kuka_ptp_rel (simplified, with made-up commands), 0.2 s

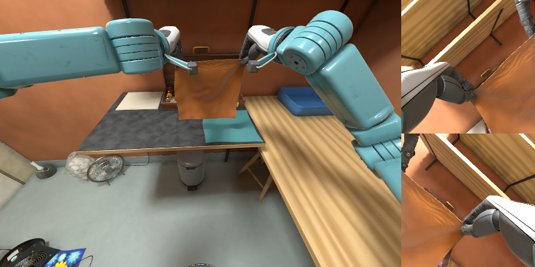R joints 84 37 -44 112 27 -74 46, 648 -165 308, 67 10 -74, 73 11 68, 0, tips 15 42 125, 21 52 126, 4 51 126. L joints 120 27 -91 105 30 -72 84, 645 42 308, 67 -9 -73, -73 9 -68, 0, tips 15 -41 125, 23 -49 125, 4 -48 125. Torso joints 228. Base. Head -3 43. Camera 184 -4 427, 73 -4 -68, -5 -100 0

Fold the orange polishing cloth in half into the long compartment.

R: PTP_REL {A1 -1.03, A2 3.45, A3 1.82, A4 0.47, A5 2.72, A6 2.03, A7 -1.52}
L: PTP_REL {A1 0.79, A2 -3.97, A3 -0.64, A4 -2.29, A5 0.29, A6 -1.19, A7 1.31}
